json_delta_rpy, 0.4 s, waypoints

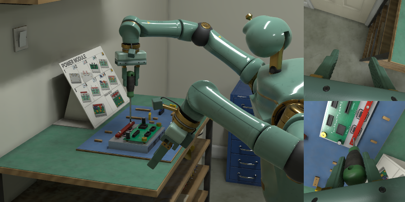R 629 -289 220, 1 -1 -100, 94 34 1, 33. L 516 348 182, 54 -11 -83, -21 -98 -1, 60. Camera 491 1568 702, 3 -96 -29, -100 -3 1

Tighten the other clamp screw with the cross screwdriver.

{"right": {"position": {"x": 1.8, "y": 1.2, "z": -0.7}, "rotation": {"roll": 0.4, "pitch": 0.0, "yaw": -53.2}, "grip": 0.18}, "left": {"position": {"x": -0.5, "y": 0.1, "z": 0.1}, "rotation": {"roll": 0.0, "pitch": 0.0, "yaw": 0.3}}}
